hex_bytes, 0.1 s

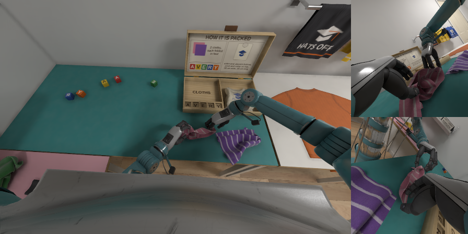R 202 608 290, 0 100 0, -98 0 -18, 28, tips 15 26 125, 21 68 126, 4 69 125. L 50 578 250, 58 68 45, -29 69 -67, 35, tips 15 -22 124, 21 -72 126, 4 -72 125. Base. Head 3 60. Camera 1418, 0 87 50, 100 0 0

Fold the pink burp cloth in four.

80480A82A800800800B5D8008008008008008008008008007E97DD815800800800A39800800800800800800800800800800800800800800
